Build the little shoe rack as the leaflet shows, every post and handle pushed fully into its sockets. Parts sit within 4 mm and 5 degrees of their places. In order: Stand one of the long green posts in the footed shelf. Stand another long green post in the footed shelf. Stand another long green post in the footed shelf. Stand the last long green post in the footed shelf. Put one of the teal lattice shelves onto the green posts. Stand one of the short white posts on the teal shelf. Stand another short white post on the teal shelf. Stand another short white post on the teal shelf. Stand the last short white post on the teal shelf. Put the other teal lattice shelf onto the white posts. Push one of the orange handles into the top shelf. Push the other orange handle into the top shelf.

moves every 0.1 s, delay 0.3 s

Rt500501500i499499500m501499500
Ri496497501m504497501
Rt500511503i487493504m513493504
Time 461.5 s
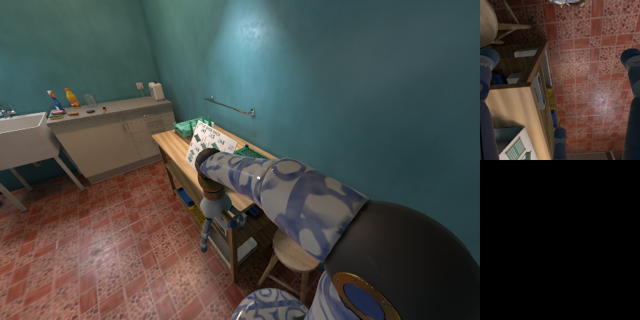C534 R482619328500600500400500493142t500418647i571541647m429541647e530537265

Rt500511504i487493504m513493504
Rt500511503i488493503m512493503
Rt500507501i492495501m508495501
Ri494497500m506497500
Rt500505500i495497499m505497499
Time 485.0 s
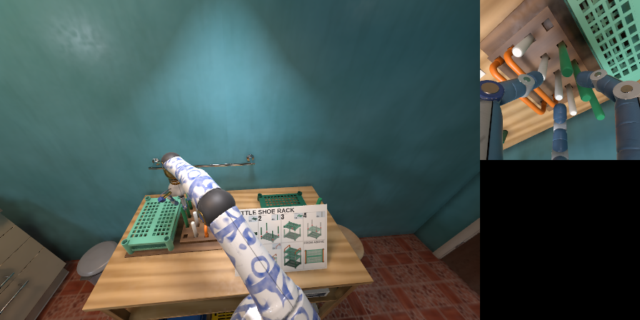C534 R429655381498600503450496586045t500469647i526515646m474515646e483586318

R500500500500500500500
hold
hold
R501510500t500506500i496497500m504498500
R501520500t500511500i491495500m509495500
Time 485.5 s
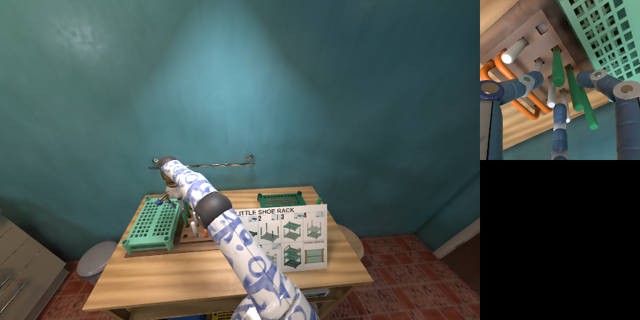C534 R428657381497600504448496586045t500469647i526515646m474515646e482588318

R501524500t500512500i490494500m510494500
R501521500t500512500i490494500m510494500
R500512500i490494500m510494500
R500504500t500505500i496498500m504498500
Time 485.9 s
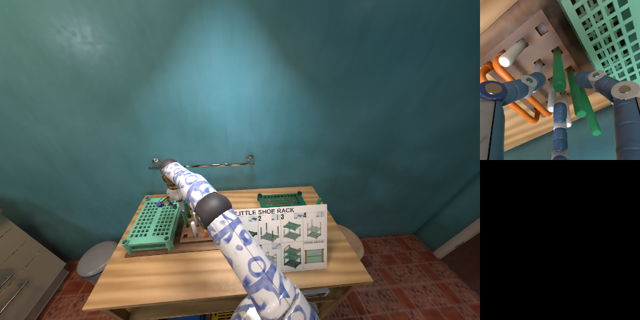C534 R428663381498600504448496586032t500477647i521512647m479513646e482589318

Rt500501500m501500500
Rt500510495i489494493m511494493
Rt500518490i478487485m522487485
Rt500523485i471484478m529483478
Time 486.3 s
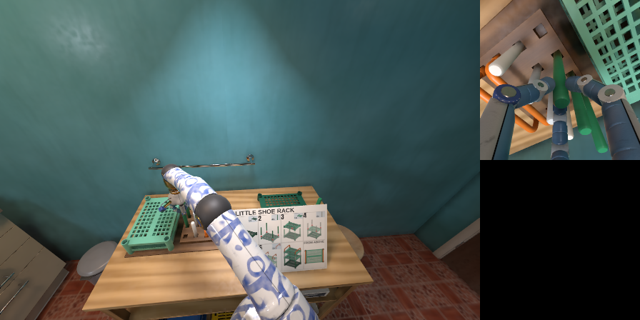C534 R428667381497600504448496586016t500485647i514508647m486508647e482590318

Ri472484479
hold
Rt500521487
hold
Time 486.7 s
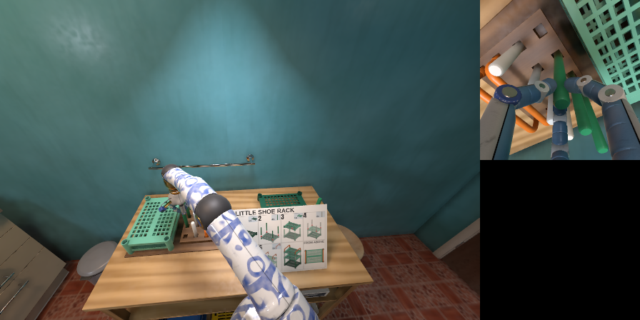C534 R428667381497600504448496586012t500488645i512507646m487507646e482590318

hold
R500491500
R500483500
R500478500
R501477500
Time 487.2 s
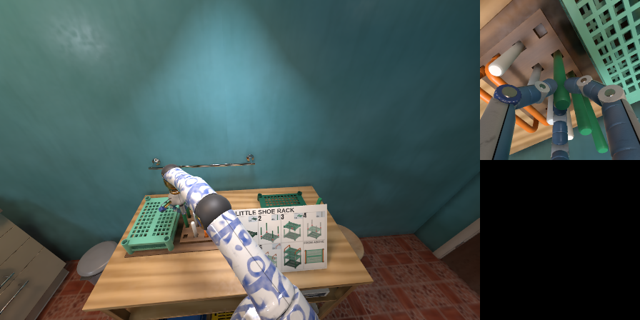C534 R428666381497600504448495586012t500488645i512507646m487508646e482589318

R501477499
R500477498500501500500
R498475495500504500500
R498471492500508500500
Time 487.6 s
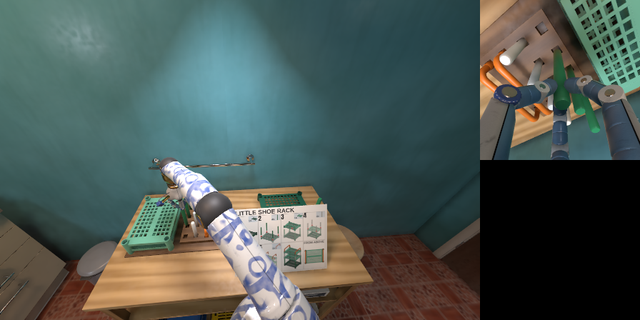C534 R428657381497600504449495586012t500488645i512507646m487508646e483587317

R500465489499513500500
R503461488499517500500
R509462490500518500500
R515466493500519500500
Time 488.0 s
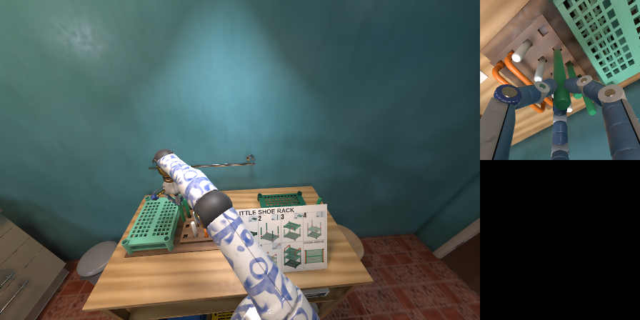C534 R427644378497600504459495591012t500488645i512507646m487508646e483582315

R521472497499519499500
R527478502499519499500
R533485505500519500500
R539490507500519500500
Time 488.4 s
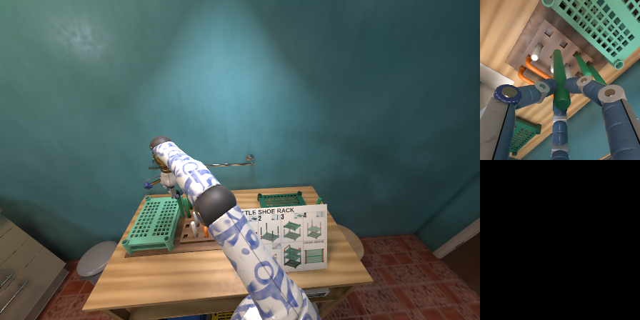C534 R433629375499600504486495599012t500488645i512507646m487508646e487573311

R542496510499518500500
R544501511499518500500t500520488i472484479m529485478e516485495
R546505511500519499500
R547507510500519499500
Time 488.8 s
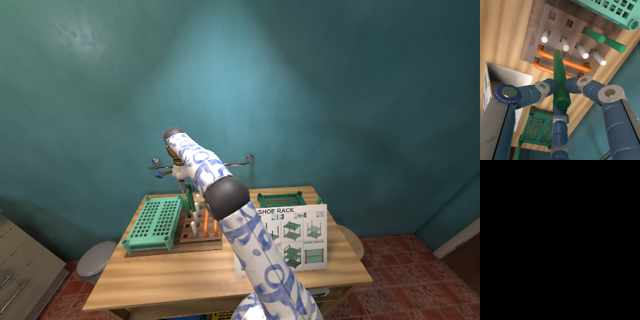C534 R451625379500600504517496598012t500488645i512507646m487508646e495564308

R547510511500519499500
R547513510500519500500
R547514508500519500500
R546515507500518500500
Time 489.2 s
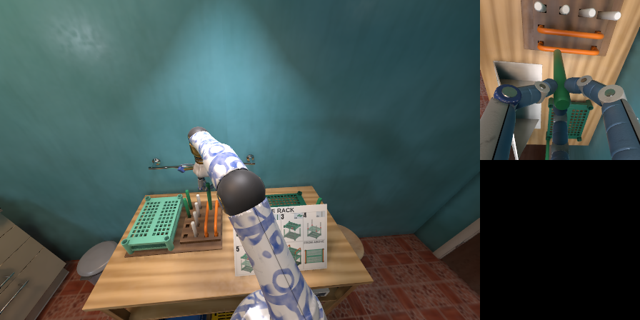C534 R469628383501600504541496591012t500488645i512507646m487508646e502558306

R545516507500518499500
R544516506500519499500
R543516504500519500500
R543517502500519500500
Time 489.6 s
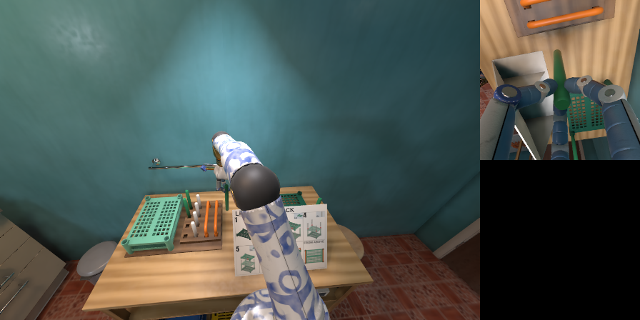C534 R489635386502600503564496576012t500488645i512507646m487508646e508556306

R542517501500519500500
R541517501500519500500
R541516500500518500500
R542516500500518500500
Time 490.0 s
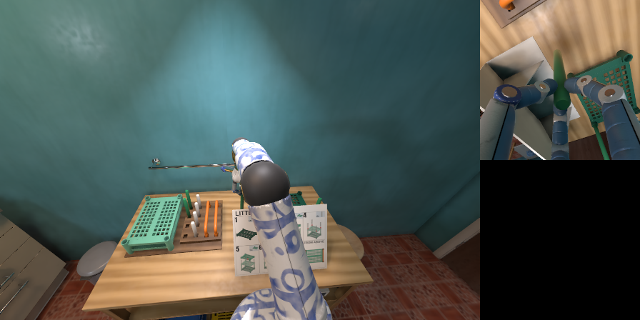C534 R507642387503600502583497555012t500488645i512507646m487508646e512555308

R542516500500518500500
R540516499500517499500
R533512499500514499500
R524508500500510500500
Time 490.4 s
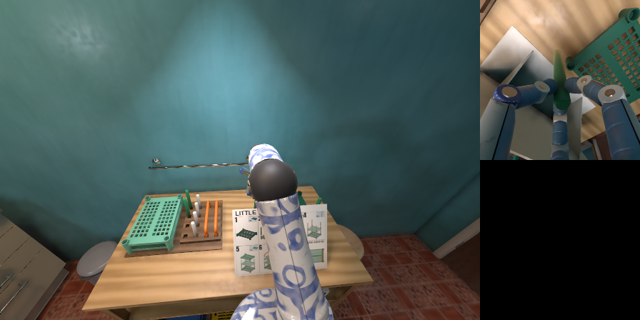C534 R525650387503600501595497530012t500488645i512507646m487508646e517556311

R513504500
hold
R500500500500500499500
hold
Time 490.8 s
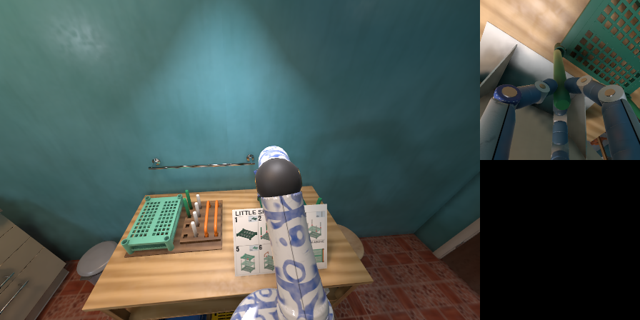C534 R536654386503600500599497515012t500488645i512507646m487508646e520557313

hold
R499504500500500499500
R498509501500500497500
R498511501
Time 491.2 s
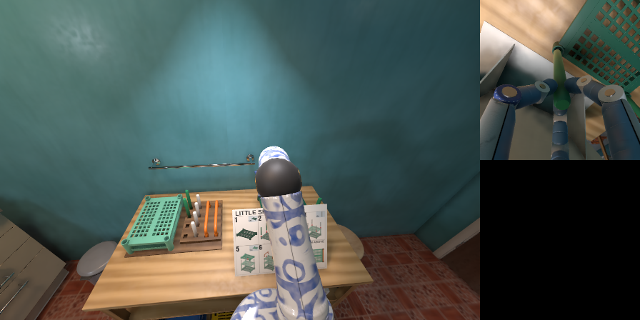C534 R536654386504600500599496515012t500488645i512507646m487508646e519557313

R499511500
R500510499
R500510500
R500510500
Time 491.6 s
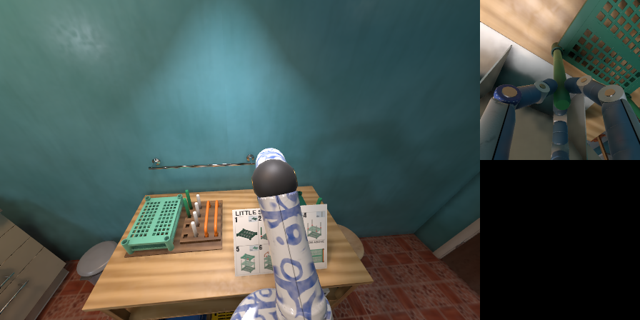C534 R536658386506600500599494515012t500488645i512507646m487508646e518559315

R500510500
R500506500
hold
hold
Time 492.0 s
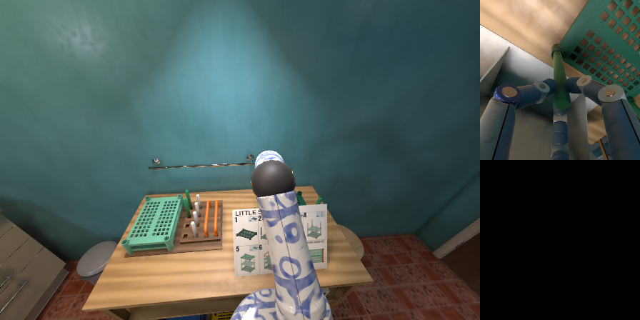C534 R536663387506600500599494515012t500488645i512507646m487508645e517560316

Rt500515492i478487485m523488485
R500501500t500505498i492495496m508496496
R500500500t500499500i501500500m499500500
Rt500499500i501501500m499501500
R500500500t500498500i501501500m499501500
Ri501501500m499501500
Rt500494500i504503500m496502500
Rt500487500i511506500m489506500
Ri510505500m491505500
